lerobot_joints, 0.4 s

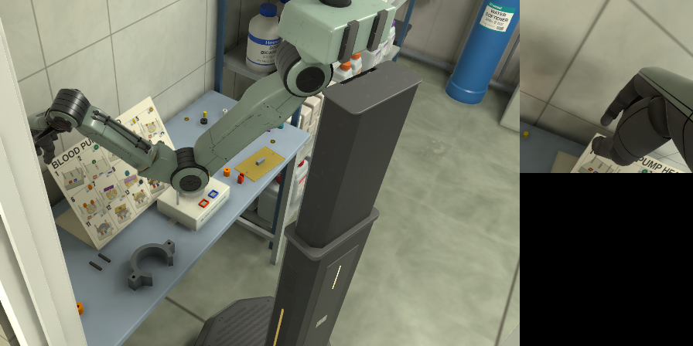R joints -60 35 100 -33 -104 35, 477 502 337, 9 2 -100, 99 13 9, 9, tips 20 36 149, 21 76 150, 8 52 89, -14 49 80. Torso joints 784. Base. Camera -597 804 1257, 51 -53 -68, -66 -75 10
{"j1.pos": -60.4, "j2.pos": 34.9, "j3.pos": 100.4, "j4.pos": -33.1, "j5.pos": -103.8, "j6.pos": 35.5, "grip.pos": 8, "thumb_x.pos": 19.6, "thumb_y.pos": 36.4, "thumb_z.pos": 148.5, "index_x.pos": 21.1, "index_y.pos": 76.4, "index_z.pos": 150.1, "middle_x.pos": 7.8, "middle_y.pos": 52.3, "middle_z.pos": 89.4, "ring_x.pos": -13.5, "ring_y.pos": 48.6, "ring_z.pos": 79.7, "t1.pos": 783.8, "forward.pos": 0.0, "left.pos": 0.0, "turn_left.pos": 0.0}

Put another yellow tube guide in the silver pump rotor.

{"j1.pos": -60.6, "j2.pos": 34.8, "j3.pos": 100.8, "j4.pos": -33.0, "j5.pos": -104.1, "j6.pos": 35.3, "grip.pos": 8, "thumb_x.pos": 19.7, "thumb_y.pos": 36.4, "thumb_z.pos": 148.5, "index_x.pos": 21.1, "index_y.pos": 76.4, "index_z.pos": 150.1, "middle_x.pos": 8.2, "middle_y.pos": 52.3, "middle_z.pos": 89.6, "ring_x.pos": -13.6, "ring_y.pos": 48.6, "ring_z.pos": 79.8, "t1.pos": 783.8, "forward.pos": 27.9, "left.pos": 0.0, "turn_left.pos": 0.0}
